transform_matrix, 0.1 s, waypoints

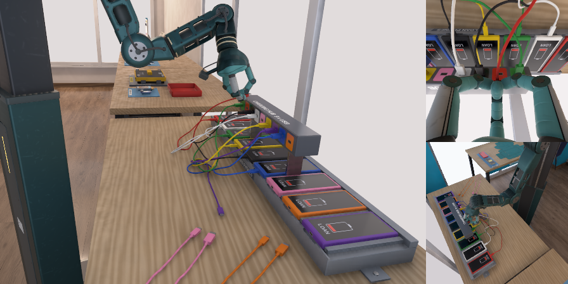R 425 -264 183, 37 -20 -91, 82 53 22, 11, tips 0 -14 135, 14 8 136, 10 -6 123. Base. Camera -324 -898 412, 65 67 -36, 73 -69 4
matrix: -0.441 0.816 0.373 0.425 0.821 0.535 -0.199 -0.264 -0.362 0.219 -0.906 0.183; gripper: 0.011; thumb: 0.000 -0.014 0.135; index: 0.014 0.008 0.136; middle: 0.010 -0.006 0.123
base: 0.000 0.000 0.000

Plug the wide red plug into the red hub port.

matrix: -0.438 0.810 0.390 0.419 0.814 0.541 -0.210 -0.259 -0.381 0.226 -0.896 0.182; gripper: 0.000; thumb: 0.000 0.003 0.123; index: -0.008 -0.007 0.116; middle: 0.012 -0.007 0.121
